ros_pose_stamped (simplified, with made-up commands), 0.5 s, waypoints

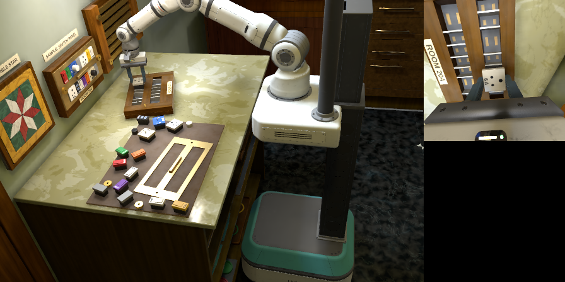R 746 -118 81, 0 -1 -100, 95 32 0, 46. Base. Camera -87 1347 940, 27 -75 -60, -96 -26 -9
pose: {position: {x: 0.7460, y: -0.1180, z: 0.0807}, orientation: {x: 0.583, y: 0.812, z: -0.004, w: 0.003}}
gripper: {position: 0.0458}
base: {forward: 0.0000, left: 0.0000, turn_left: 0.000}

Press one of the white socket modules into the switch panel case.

pose: {position: {x: 0.7461, y: -0.1186, z: 0.0573}, orientation: {x: 0.580, y: 0.815, z: 0.000, w: 0.002}}
gripper: {position: 0.0364}
base: {forward: 0.0004, left: 0.0000, turn_left: 0.000}
